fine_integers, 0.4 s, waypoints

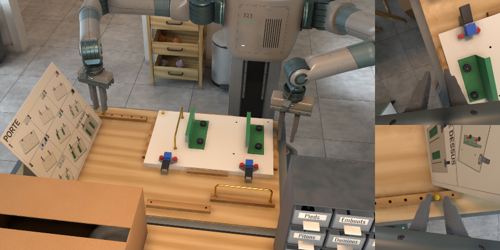R 402 -600 862, 0 0 -100, -26 -97 0, 27. L 564 100 930, 0 0 -100, -18 -98 0, 30. Base. Camera 1725 -68 1935, -76 -11 -65, -14 99 -1
40160,-60040,86230,31140,-4131,-38,2664,56449,9959,92986,-31286,2770,30,3022,0,0,0

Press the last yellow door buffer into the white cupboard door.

40031,-59923,84057,31138,-4127,-36,2664,56453,9959,92983,-31296,2772,31,3022,3,-16,2
